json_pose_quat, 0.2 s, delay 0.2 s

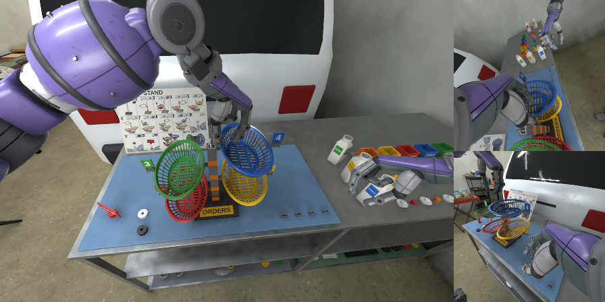R 310 -332 1055, -17 47 -87, 94 34 1, 17, tips 15 31 124, 24 63 125, 6 63 125, -10 40 66. L 428 -43 1149, -8 16 -98, -35 92 18, 22, tips 15 -28 125, 24 -65 126, 6 -65 125, -10 -41 66. Base. Head -6 44. Camera 135 -10 1388, 72 -8 -69, -11 -99 0
{"right": {"position": [0.310, -0.332, 1.055], "rotation": [0.211, -0.554, -0.791, -0.151], "gripper": 0.017, "thumb": [0.015, 0.031, 0.124], "index": [0.024, 0.063, 0.125], "middle": [0.006, 0.063, 0.125], "ring": [-0.010, 0.040, 0.066]}, "left": {"position": [0.428, -0.043, 1.149], "rotation": [0.027, 0.182, -0.979, -0.085], "gripper": 0.022, "thumb": [0.015, -0.028, 0.125], "index": [0.024, -0.065, 0.126], "middle": [0.006, -0.065, 0.125], "ring": [-0.010, -0.041, 0.066]}, "base": [0.000, 0.000, 0.000], "head": [-0.107, 0.760]}

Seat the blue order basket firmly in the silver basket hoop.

{"right": {"position": [0.310, -0.331, 1.055], "rotation": [0.211, -0.555, -0.791, -0.150], "middle": [0.007, 0.063, 0.125]}, "left": {"position": [0.431, -0.050, 1.133], "rotation": [0.017, 0.170, -0.981, -0.093]}, "head": [-0.110, 0.760]}
